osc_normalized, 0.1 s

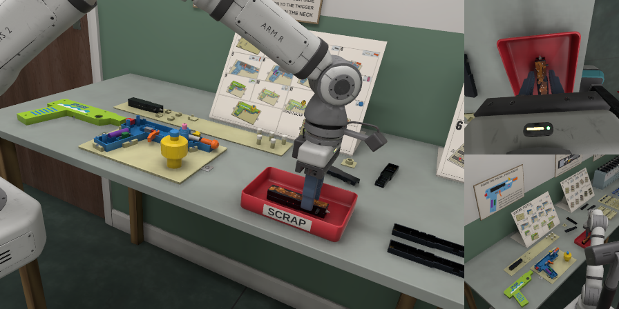R 461 -491 23, 0 0 -100, -99 -11 0, 30. Base. Camera -129 -692 397, 75 49 -44, 57 -82 8

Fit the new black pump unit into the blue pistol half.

[0.004, 0.009, 0.104, 0.000, 0.000, 0.000, 0.46, 0.000, 0.000, 0.000]
